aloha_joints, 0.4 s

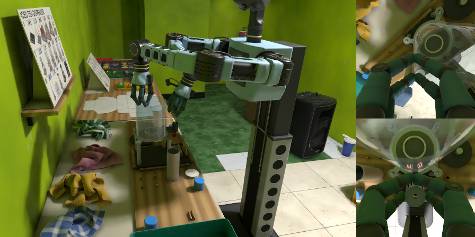R joints 97 22 -102 124 -115 85 15, 401 -17 1031, 43 0 -90, -1 -100 0, 0, tips 19 -10 127, 19 3 124, -19 22 131, -19 -23 131. L joints 97 12 -89 67 -85 95 -76, 540 32 1098, 0 1 -100, -66 -75 -1, 0, tips 19 3 131, 19 -6 131, -19 -6 130, -19 4 130. Torso joints 774. Base. Camera 640 1082 1484, -21 -89 -40, -97 23 2
[1.687, 0.204, -1.561, 1.166, -1.486, 1.650, -1.322, 0.00, 0.019, 0.003, 0.131, 0.019, -0.006, 0.131, -0.019, -0.006, 0.130, -0.019, 0.004, 0.130, 1.692, 0.392, -1.773, 2.165, -2.001, 1.479, 0.262, 0.00, 0.019, -0.010, 0.127, 0.019, 0.003, 0.124, -0.019, 0.022, 0.131, -0.019, -0.023, 0.131, 0.774, 0.000, 0.000, 0.000]

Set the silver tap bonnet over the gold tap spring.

[1.681, 0.201, -1.565, 1.160, -1.487, 1.648, -1.324, 0.00, 0.019, -0.002, 0.129, 0.019, 0.003, 0.128, -0.019, 0.000, 0.128, -0.019, -0.002, 0.127, 1.679, 0.385, -1.792, 2.149, -2.019, 1.470, 0.258, 0.12, 0.019, -0.015, 0.128, 0.019, 0.011, 0.127, -0.019, 0.010, 0.127, -0.019, -0.011, 0.127, 0.773, 0.000, 0.000, 0.000]
